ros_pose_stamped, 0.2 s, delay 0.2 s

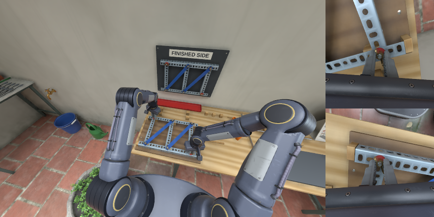R 365 -113 870, 0 0 -100, -28 96 0, 14. L 608 205 868, 0 0 -100, 39 92 0, 14. Base. Camera 52 16 1593, 67 14 -73, 20 -98 0
right_pose: {position: {x: 0.3655, y: -0.1127, z: 0.8703}, orientation: {x: -0.140, y: 0.990, z: 0.001, w: 0.001}}
right_gripper: {position: 0.0139}
left_pose: {position: {x: 0.6081, y: 0.2047, z: 0.8681}, orientation: {x: 0.197, y: 0.980, z: -0.002, w: 0.001}}
left_gripper: {position: 0.0142}
base: {forward: 0.0000, left: 0.0000, turn_left: 0.000}

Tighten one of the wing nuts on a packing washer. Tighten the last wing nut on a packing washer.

right_pose: {position: {x: 0.3655, y: -0.1131, z: 0.8697}, orientation: {x: 0.078, y: 0.997, z: 0.001, w: 0.001}}
right_gripper: {position: 0.0002}
left_pose: {position: {x: 0.6081, y: 0.2051, z: 0.8680}, orientation: {x: 0.405, y: 0.914, z: -0.002, w: 0.000}}
left_gripper: {position: 0.0000}
base: {forward: 0.0001, left: -0.0001, turn_left: 0.000}
